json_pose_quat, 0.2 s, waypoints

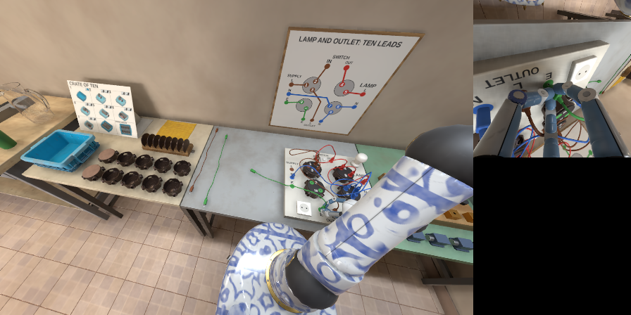R 329 -154 56, 31 51 -80, 40 70 60, 2, tips 0 -4 142, 12 3 145, -11 3 145. Base. Head 12 52. Camera 13 166 716, 61 12 -78, 20 -98 0
{"arm": {"position": [0.329, -0.154, 0.056], "rotation": [0.089, 0.247, 0.917, 0.301], "gripper": 0.002, "thumb": [0.000, -0.004, 0.142], "index": [0.012, 0.003, 0.145], "middle": [-0.011, 0.003, 0.145]}, "base": [0.000, 0.000, 0.000], "head": [0.202, 0.900]}

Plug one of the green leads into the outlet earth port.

{"arm": {"position": [0.330, -0.152, 0.045], "rotation": [0.088, 0.248, 0.917, 0.301], "gripper": 0.020, "thumb": [0.000, 0.011, 0.131], "index": [-0.018, -0.010, 0.123], "middle": [0.020, -0.012, 0.121]}}
